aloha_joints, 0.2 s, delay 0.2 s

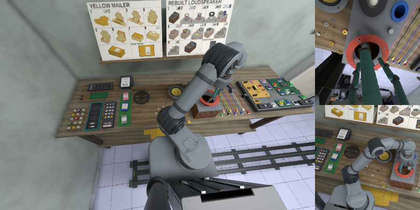R joints -31 88 35 87 -19 69 -138, 421 -257 1000, 0 0 -100, 89 -46 0, 84. Torso joints 794. Base. Camera 8 162 1614, 52 -5 -85, -10 -100 0
[-0.550, 1.529, 0.607, 1.517, -0.331, 1.201, -2.404, 0.65, 0.794, 0.000, 0.000, 0.000]

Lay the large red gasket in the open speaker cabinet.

[-0.553, 1.532, 0.613, 1.520, -0.327, 1.187, -2.398, 0.65, 0.794, 0.000, 0.000, 0.000]
